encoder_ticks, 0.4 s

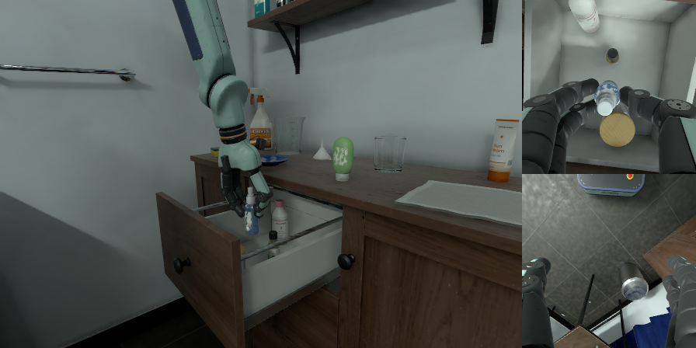R joints -30 33 3 95 -42 76 -68, 532 7 498, 0 0 -100, 0 100 0, 152, tips 0 -92 177, 15 90 178, -15 90 178. L joints 52 37 -12 108 -13 6 94, 344 709 168, 13 19 -97, 82 -57 0, 23, tips 0 24 176, 15 -22 178, -15 -21 178. Torso joints 524. Camera 462 53 403, -13 97 -22, 99 13 -3
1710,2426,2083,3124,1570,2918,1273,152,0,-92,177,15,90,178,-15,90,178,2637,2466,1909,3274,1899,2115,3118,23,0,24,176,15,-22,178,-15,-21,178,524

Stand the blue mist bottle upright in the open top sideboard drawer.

1710,2426,2083,3124,1569,2919,1272,152,0,-92,177,15,90,178,-15,90,178,2664,2594,1917,3216,1938,2028,3127,8,0,15,174,15,-14,176,-15,-15,176,524
